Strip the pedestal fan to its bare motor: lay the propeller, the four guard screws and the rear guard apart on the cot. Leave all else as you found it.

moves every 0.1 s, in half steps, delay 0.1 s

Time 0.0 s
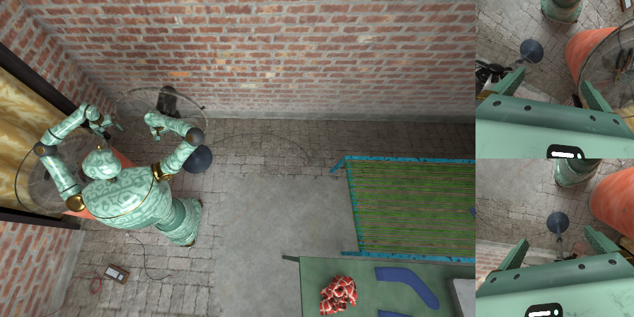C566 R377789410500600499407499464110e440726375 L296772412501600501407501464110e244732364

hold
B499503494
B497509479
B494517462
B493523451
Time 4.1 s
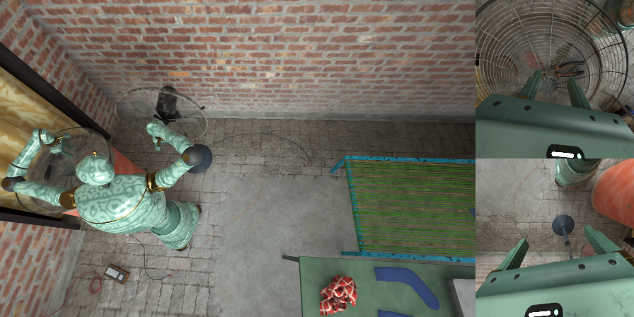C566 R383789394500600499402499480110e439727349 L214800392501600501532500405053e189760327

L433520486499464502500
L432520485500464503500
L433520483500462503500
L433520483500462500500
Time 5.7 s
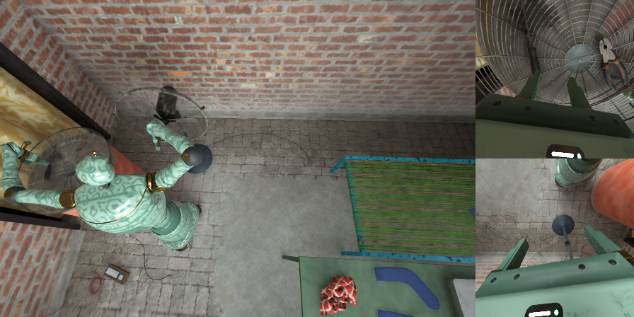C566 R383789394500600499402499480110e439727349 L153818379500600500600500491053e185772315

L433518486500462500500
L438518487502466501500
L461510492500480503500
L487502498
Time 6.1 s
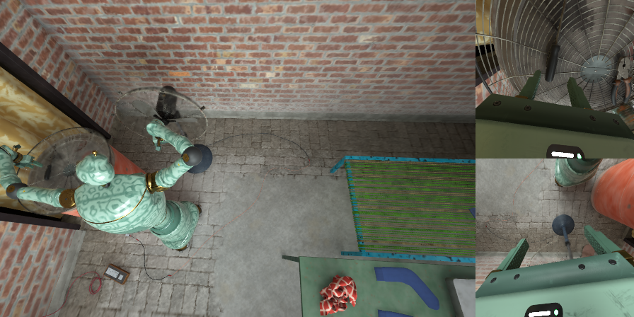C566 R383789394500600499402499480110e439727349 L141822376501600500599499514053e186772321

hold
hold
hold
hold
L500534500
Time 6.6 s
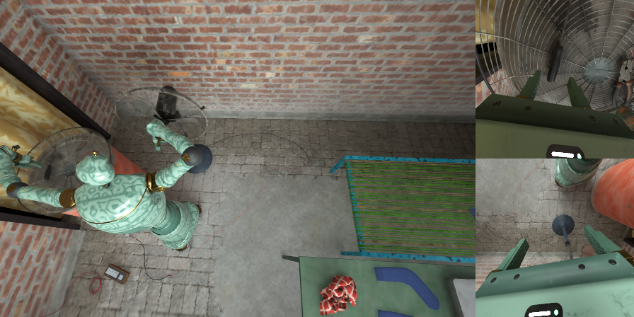C566 R383789394500600499402499480110e439727349 L141822377500600500599500514053e186772321

L503568500
L501582498
L501578498e498514503
L503564500
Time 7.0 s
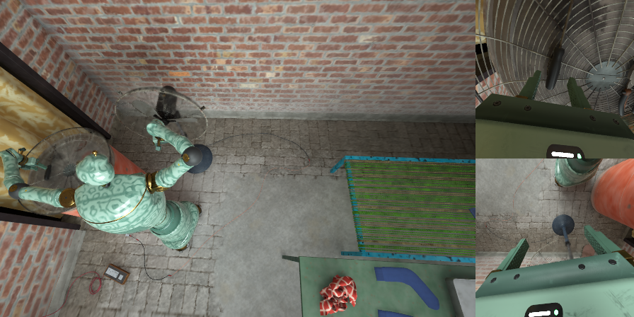C566 R383789394500600499402499480110e439727349 L141834377500600499599500514053e186776321

L503546500
L501536498
L500530497
L500526497
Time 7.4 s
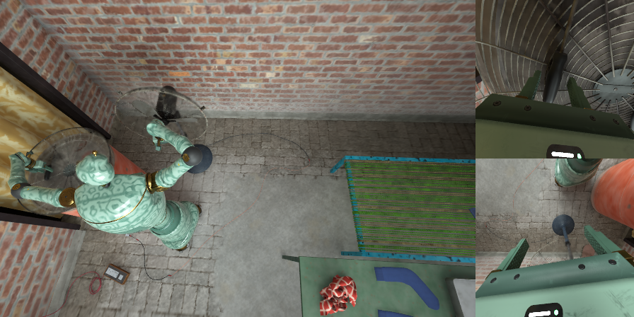C566 R383789394500600499402499480110e439726349 L141847377500600500599500514053e186779322

L500524500
L500518500
hold
hold
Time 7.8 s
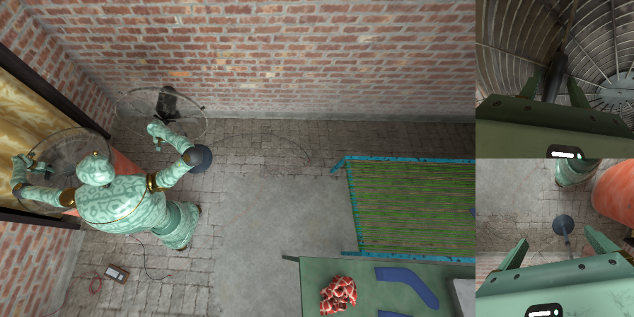C566 R384789393499600499402499480110e439726349 L142849376501600501599499514053e186779322

L496516499
L496514499498500503460
L496510499498500503460
L494504498498500503463
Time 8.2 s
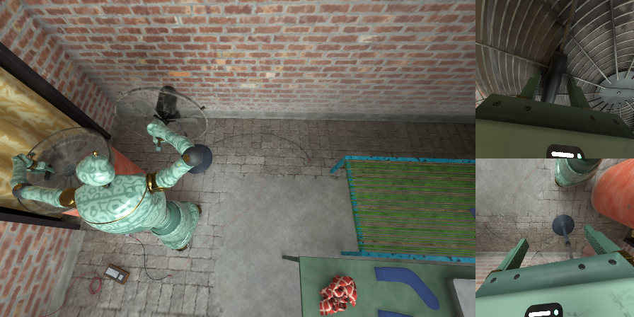C566 R383789393499600499402499480110e439727349 L142849377501600501599499514030e186779322

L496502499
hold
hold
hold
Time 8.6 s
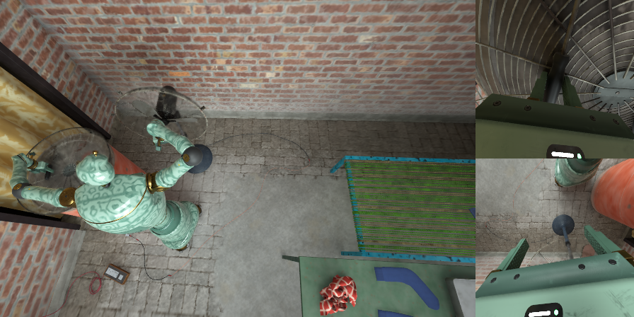C566 R383789394499600499402499480110e439726349 L142848377500600500599500514030e186779322

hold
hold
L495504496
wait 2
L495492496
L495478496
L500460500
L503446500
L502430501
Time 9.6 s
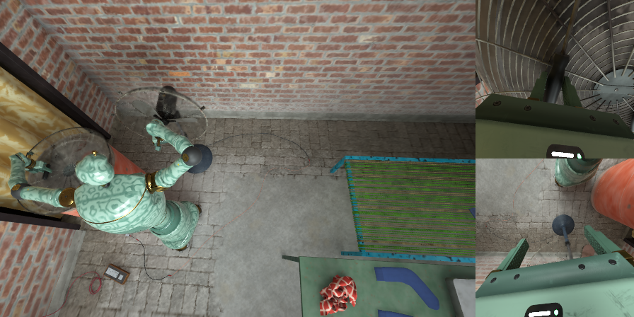C566 R383789394500600499402499480110e439726349 L141843376500600500599500514031e185777320

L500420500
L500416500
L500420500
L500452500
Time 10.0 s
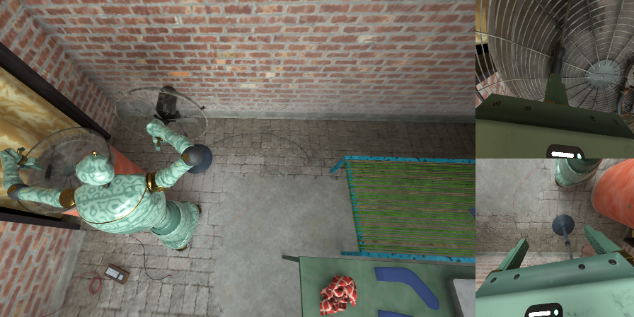C566 R383789394500600499402499480110e439726349 L141826376500600500599500514000e186772320

hold
hold
L500518500500500500540
L501536498500500500540
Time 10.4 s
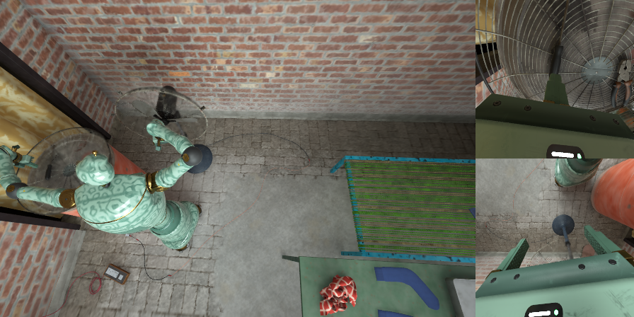C566 R383789394500600499402499480110e439726349 L141822377500600500599500514000e186772320

L501540498500500500540
L500534500500500500511
L500520500
hold
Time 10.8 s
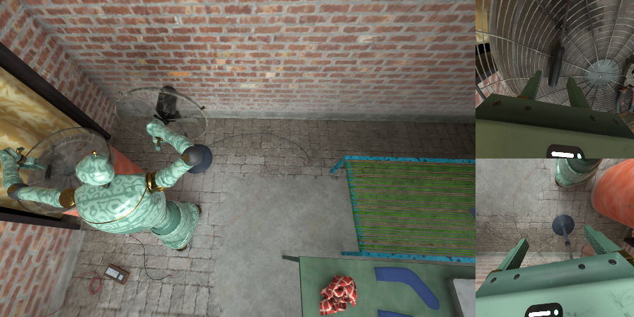C566 R383789394500600499402499480110e439726349 L141830376500600500599500514050e186774320

hold
hold
hold
L500526500500496500500
L503550500500492500500
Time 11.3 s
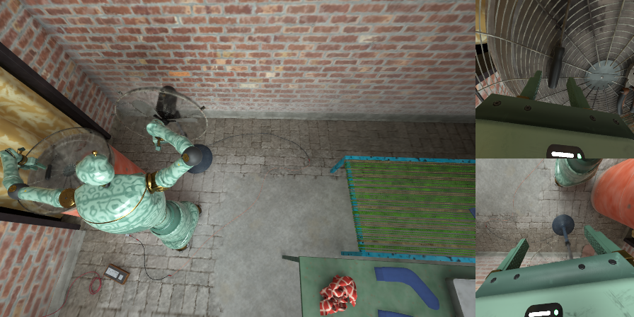C566 R383789394500600499402499480110e439726349 L141831377500600500599500515050e186775320

L503558500500492500500
L502552501500494500500
L502542501
L502532501
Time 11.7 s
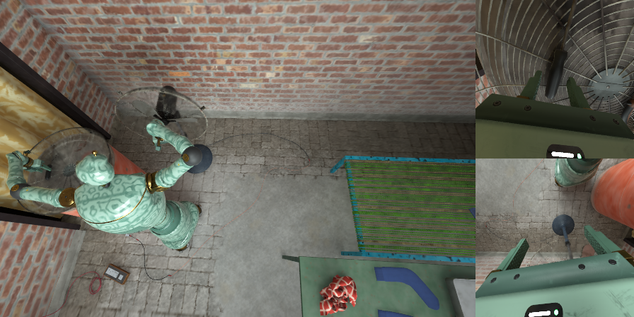C566 R383789394500600499402499480110e439726349 L141843377500600499598500520050e186778321

L501528498
L501526498
L501516498
hold
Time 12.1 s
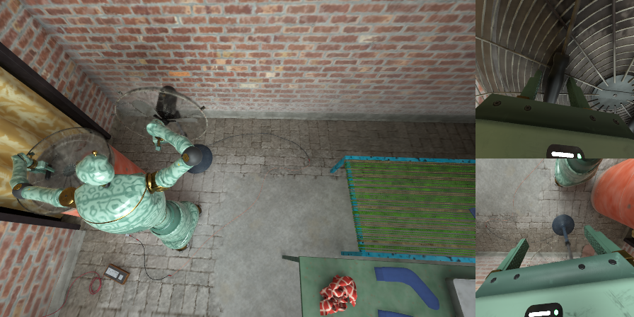C566 R383789394500600499402499480110e439726349 L141848377500600500598500520050e186780322

L498506499500498500500
hold
hold
hold
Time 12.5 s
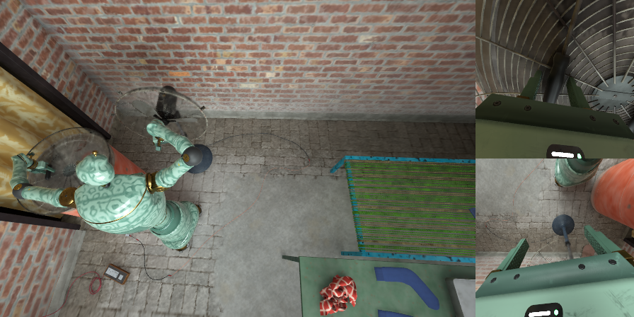C566 R383789394500600499402499480110e439726349 L141848377500600500598500521050e186780322

L500504500500500500460
L500502500500500500460
L498500499499500502461
hold
hold
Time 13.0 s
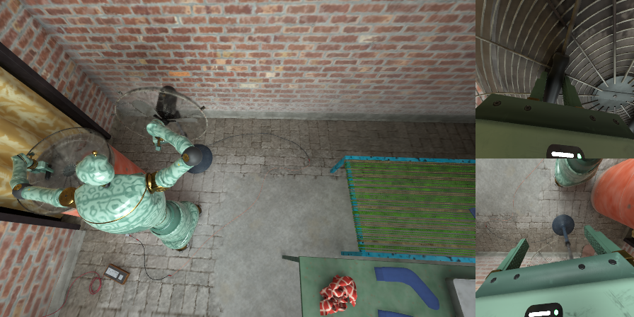C566 R383789394500600499402499480110e439726349 L141848377500600500598500521030e186780322

hold
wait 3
L500490500
L500476500
L500464500
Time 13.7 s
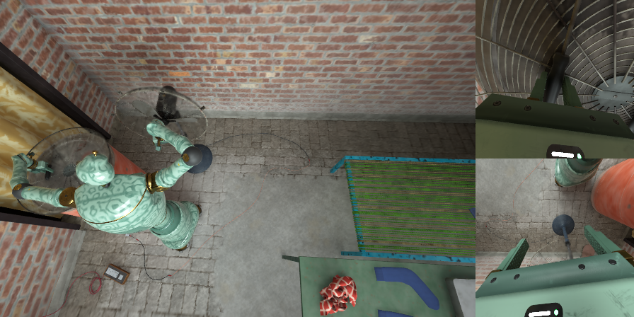C566 R383789394500600499402499480110e439726349 L141847377499600500598501521030e186779321

L501456498
L502446501
L502436501
L500424500
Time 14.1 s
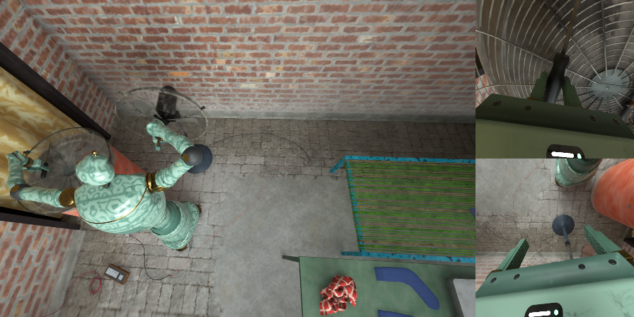C566 R383789394500600499402499480110e439726349 L141837377499600500598500521030e185776320

L500418500
L502420501
L502430501498500499500
L500454500
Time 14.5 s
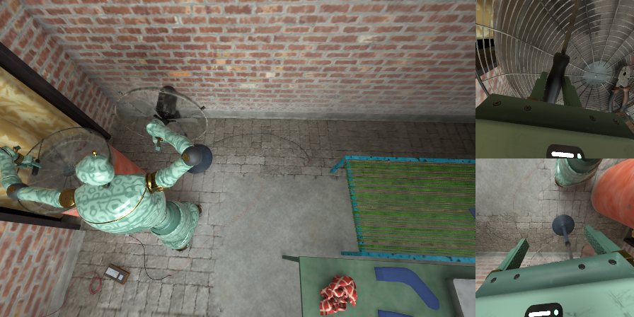C566 R383789394500600499402499480110e439726349 L141820377500600501598500521030e186772321

L500478500
hold
L500496500
hold
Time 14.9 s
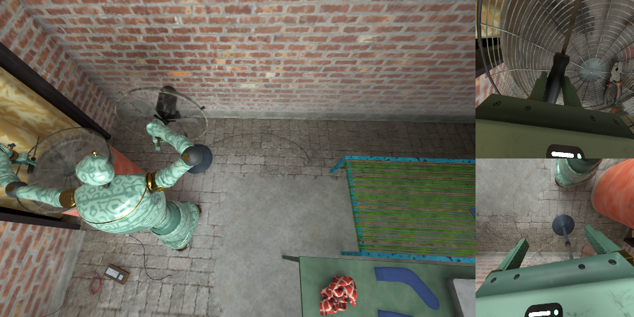C566 R383789394500600499402499480110e439726349 L141816377500600500598500521030e186770321

hold
hold
B499494496
B498484490
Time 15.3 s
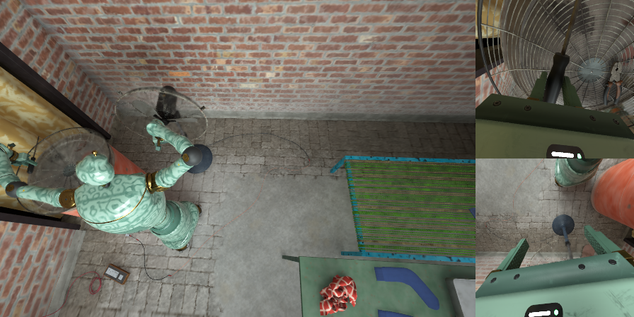C566 R383789393500600499402500481110e440726348 L142816378500600500598500520030e187770322

B496473483
B495463478
B494456474
B493453471
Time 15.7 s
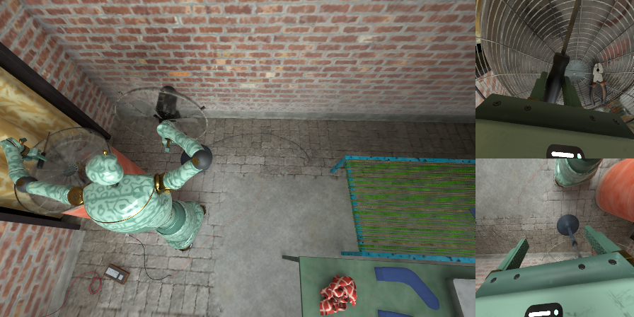C566 R404789390500600499401500487110e457726342 L162816390500600500599500514030e203770331

B493453470
L500500497 B493454472
B494460476
B496468480
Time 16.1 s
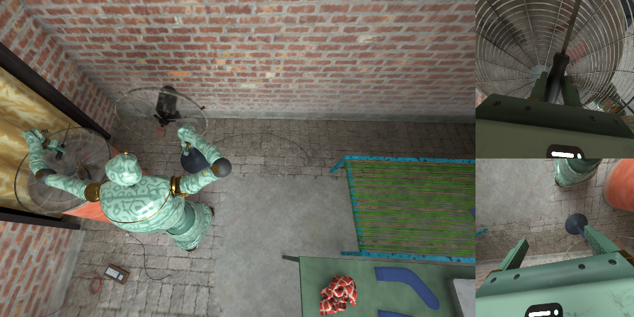C566 R431789384499600499400499495110e479727331 L190816404500600500600500506030e225770342

B497477486
B498488493
hold
hold
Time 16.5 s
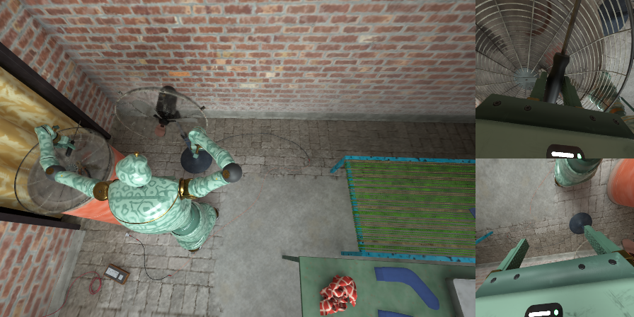C566 R439789381499600499400499498110e486727327 L198816407500600500600500503030e232770345

hold
hold
hold
hold
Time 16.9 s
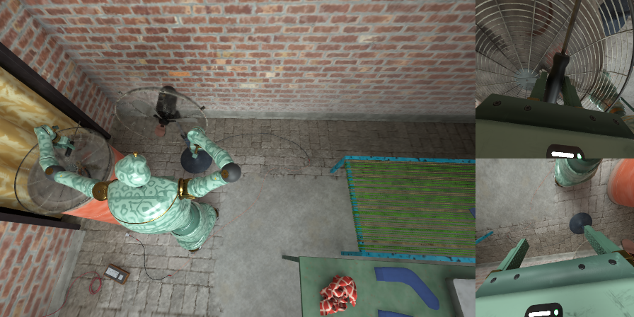C566 R439789381499600499400499498110e486726327 L198816407500600500600500503030e232770345

hold
hold
hold
R507506515508492506460 L543488485503512490500
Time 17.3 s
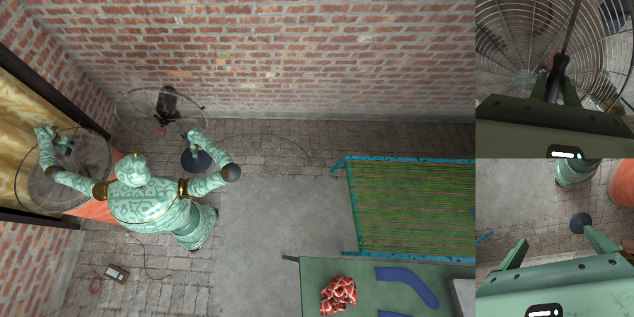C566 R438789382499600499400499498110e486726327 L198816407500600500600500503030e232770345

R509512531516482512460 L584478472505524479500
R513514537519480514460 L601472470506528475500
R513514537518480516480 L602470478506528472500
R511514540518478516500 L601472487506528472500
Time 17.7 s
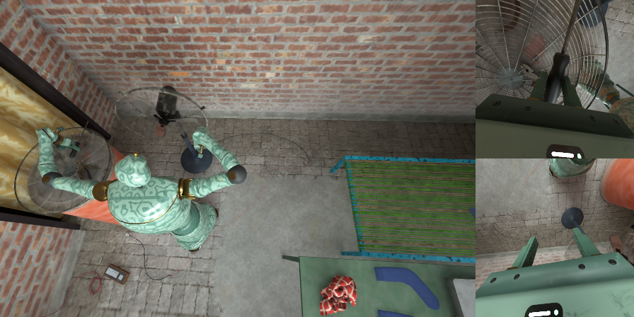C566 R441792389488599511402490484070e494738329 L217811402516599503597484484030e229773334

R511514540519480514500 L600474491506528472500
R512512538519480514500 L601472494507530473500
R511512535518480513500 L601472494507530473500
R510512534518480513500 L601470497506528472500
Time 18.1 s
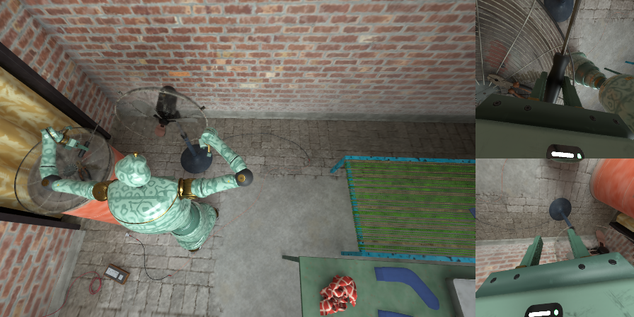C566 R443795397475594521407483466050e501754330 L238805401535594502587469462030e229774331

R509512536519480514500 L600470501504528474500
R508512533519480514500 L599470503506528475500
R508514530519480514500 L599472503507528473500
R504514528519480514500 L600470506507528473500
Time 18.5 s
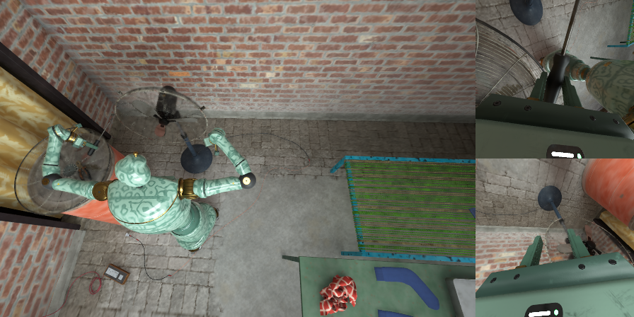C566 R445798405461587529416479450050e505770331 L259799401551586497570456444030e229773334

R501514526519480514500 L600470506506528472500e508486530
R499514522518480513500 L599470507507528473500e509484531
R497514520519480511500 L597470509507528473500e510484537
R495514516521480512500e496562499 L597474509507528473500
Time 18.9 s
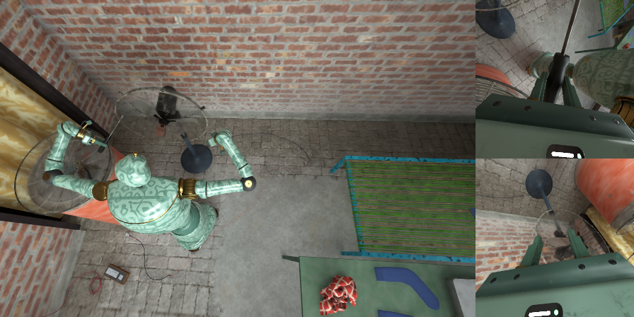C566 R445800409449579534426479436050e505781331 L278794403563577489550449430030e230771339

R494514515521482512500 L599480510507528473500
R493516512522482511500 L601490511512526474500
R490516510523482512500 L601498511516524475500
R488518506523482512500 L602508510519522477500e516500539
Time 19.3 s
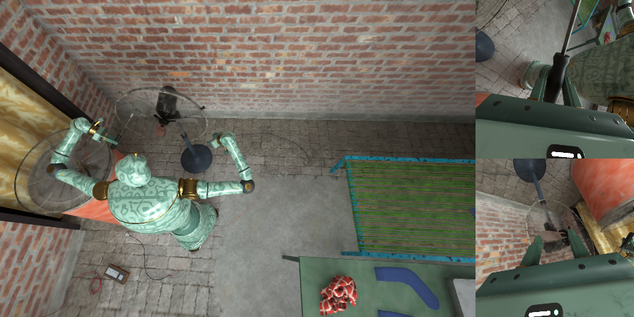C566 R443804413437568537438485423050e504794331 L299791405573565480525448419030e234769349

R486518505522482511500 L603516511522520476500e516500539
R484516501522482511500 L605522512524518478500e523510544
R483518500522482511500 L605524512524518478500e525520550
R483518500522482511500 L605526512524518478500e530520554
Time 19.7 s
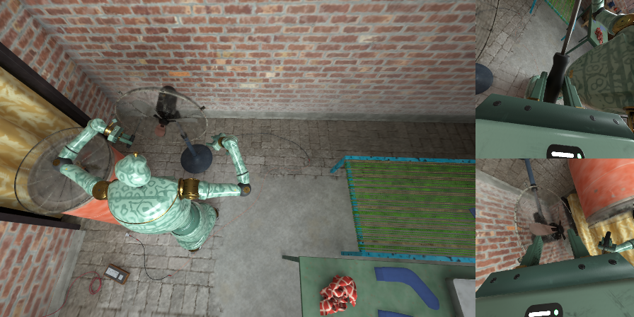C566 R440808414425554539451495413050e497814331 L324795408580555478501461408030e239771361

R484518498522480511500 L605526509524518478500e533524554
R484518498522480511500 L605524505524518478500e539524555
R482518497522482511500 L604526499524518478500e545530557
R482518497522482511500 L604524496524518478500e549534555
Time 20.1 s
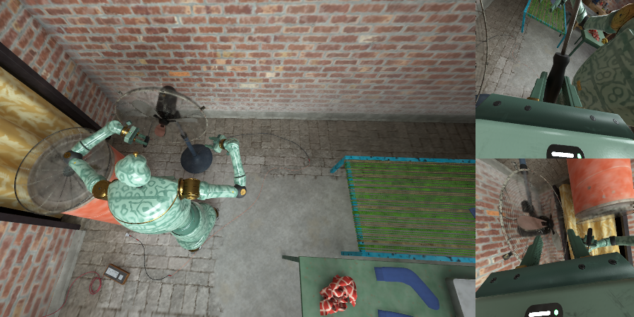C566 R436812414416541535464507407050e490825332 L347801409585546474482479404030e248776373

R482518497522482511500 L604526496524520478500e556538556
R485516497522482511500 L604524496524520478500e562538555
R485518497522480511500 L605526495524518478500
R485518497522480511500 L605526495524518478500
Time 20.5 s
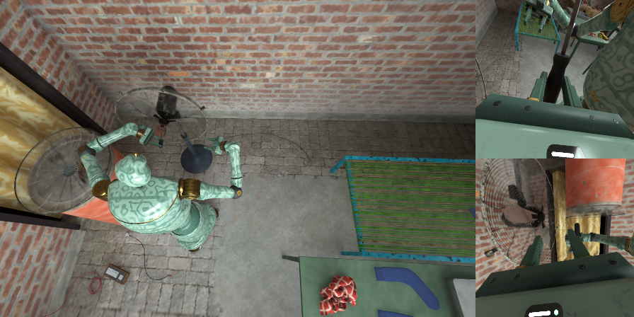C566 R433816413408528528477520405050e483833333 L369806408587537468466500406030e261785385

R484518495522482511500 L602524495525518476500
R484518495522482511500 L604524494524518478500
R484518495522482511500 L604526494524520478500
R486518495522480511500 L602526495524520478500
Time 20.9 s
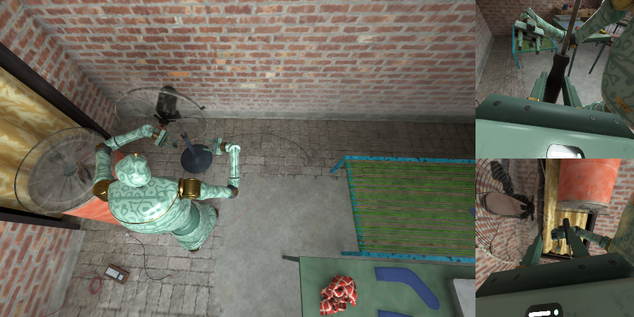C566 R430819413404517520486533407050e478838335 L388811407588530462456519413030e275793392

R485518494522480511500 L602526495524518478500e603536518
R485518494522482511500 L604526494524518478500
R486518495520484510500 L596524493522516479500
R492510497512490507500 L561514495514510488500
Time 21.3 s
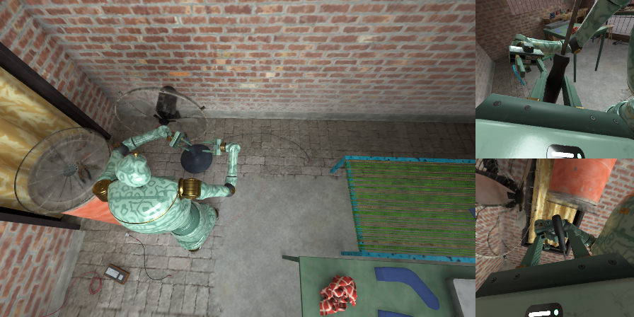C566 R427824412400505507496549413050e471841339 L412817406585522453448544426030e303803396

L521504498
L501500498501500498500
hold
hold
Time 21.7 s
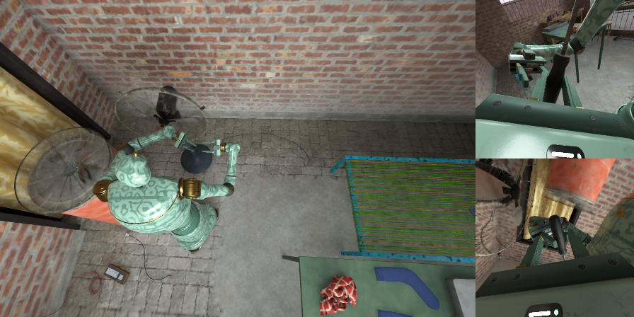C566 R426824412400504506497551414050e471842339 L415818406585522452448546428030e306803396

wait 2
L498498499
L498498499
R500498497
hold
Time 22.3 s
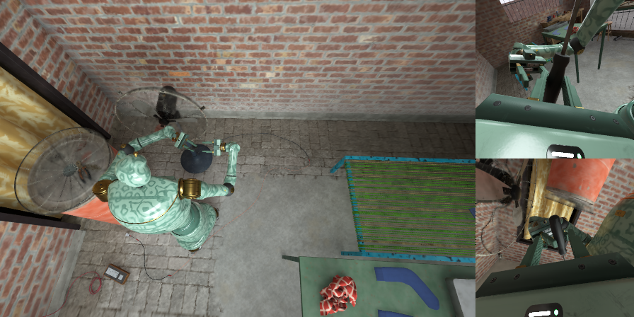C566 R426824412400504506497551414050e471842339 L415818406585522452448546428030e306803396

hold
hold
R478500499
R458500499e471516506
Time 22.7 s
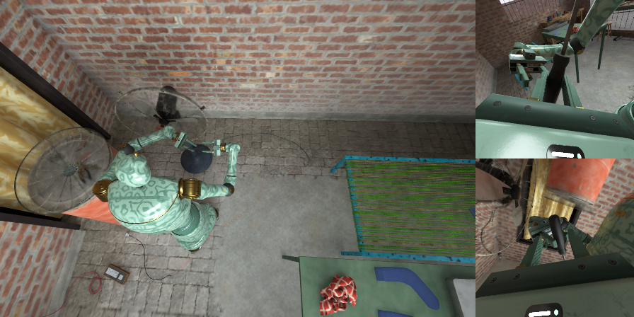C566 R425824411400504506497551414050e470842339 L415818406585522452448546428030e306803396

R448500500
R450500501
R451500499
R451500499
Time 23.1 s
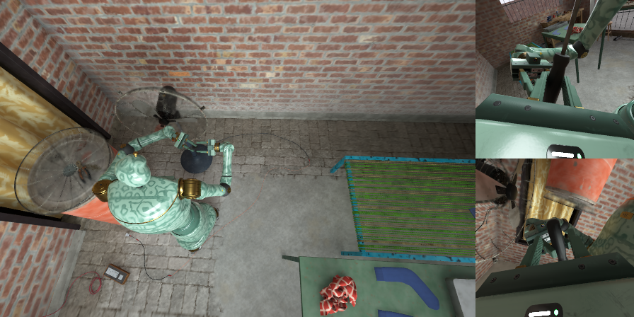C566 R414825412400504506497551414050e463846340 L415818406585522452448546428030e306803396

R451500499
R454500499
R471500499
hold
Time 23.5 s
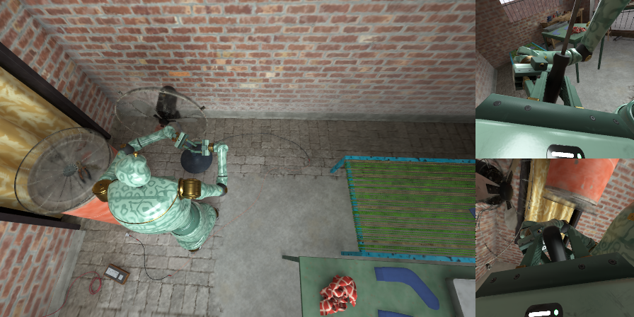C566 R405825412400504506497550414050e459848341 L415818406585522452448546428030e306803396

hold
hold
R501498498503498500460
R500500500502498501460
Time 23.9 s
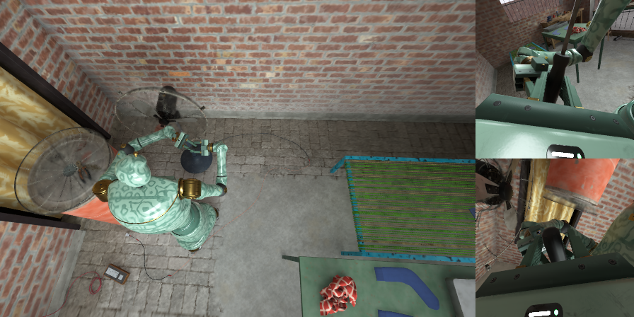C566 R405825412400504505498551414048e458848341 L415818406585522452448546428030e306803396

R500500500500500500460
R500498500500502500474
hold
R498498499500500500500
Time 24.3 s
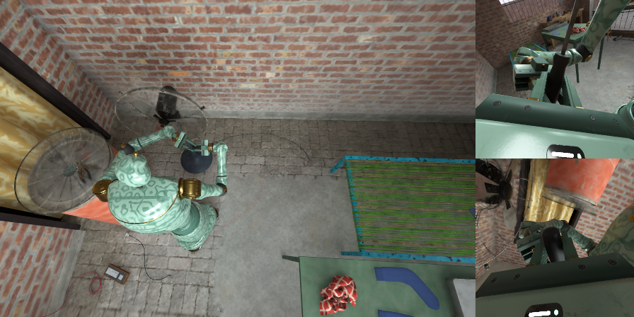C566 R405825412400504505497551414026e458848341 L415818406585522452448546428030e306803396

hold
R500500500
hold
L501498498500500500540
L500498497500500500540
L498500499500500500540
